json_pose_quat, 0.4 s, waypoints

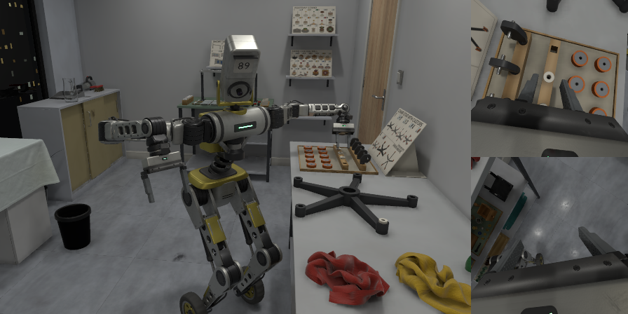R 317 -470 183, 38 0 -93, 0 -100 0, 110. L 145 647 97, 40 -41 -82, -71 -70 0, 44. Base. Camera 1245 -947 634, -75 59 -31, 62 79 0
{"right": {"position": [0.317, -0.470, 0.183], "rotation": [0.000, -0.982, 0.001, -0.191], "gripper": 0.110}, "left": {"position": [0.145, 0.647, 0.097], "rotation": [0.114, 0.879, -0.370, 0.277], "gripper": 0.044}, "base": [0.000, 0.000, 0.000]}

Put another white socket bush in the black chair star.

{"left": {"position": [0.157, 0.633, 0.056]}}
